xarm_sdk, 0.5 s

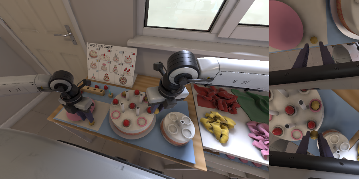R 374 -24 175, 13 6 -99, 43 -90 0, 28. L 277 320 82, -9 0 -100, 0 -100 0, 35. Base. Camera 146 20 554, 64 17 -75, 26 -97 0
right.set_servo_cartesian([374.3, -24.3, 174.8, 179.7, -7.9, 25.6])
right.set_gripper_position(187)
left.set_servo_cartesian([277.4, 319.6, 81.6, 179.8, 5.1, -0.3])
left.set_gripper_position(236)
base.move(0.0, 0.0, 0.0)

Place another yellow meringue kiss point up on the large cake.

right.set_servo_cartesian([325.3, 29.4, 156.5, 179.7, -8.2, 29.6])
right.set_gripper_position(162)
left.set_servo_cartesian([277.3, 319.5, 71.2, 179.9, 5.0, -0.2])
